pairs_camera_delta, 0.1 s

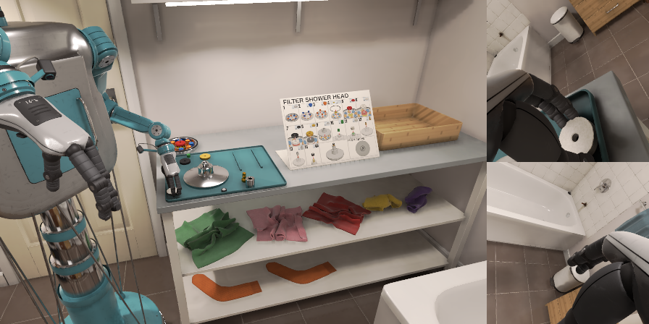R -222 43 434, 3 88 47, 88 20 -43, 96, tips 15 -12 123, 21 106 124, 4 106 125. L -263 103 1198, 3 88 47, -52 -39 76, 41, tips 15 -17 125, 24 -73 125, 7 -74 125. Base. Camera 1465, -3 -88 -47

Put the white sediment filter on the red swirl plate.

R: position x=+0 y=+0 z=+0 | L: position x=-1 y=-21 z=-6 rotation rx=+0.0 ry=-0.7 rz=-0.4 grip=-15 thumb thumb_x=+1 thumb_y=-17 thumb_z=-3 index index_x=-1 index_y=+7 index_z=-1 middle middle_x=+0 middle_y=+9 middle_z=-2 | base forward=+0 left=+0 turn_left=+0.0
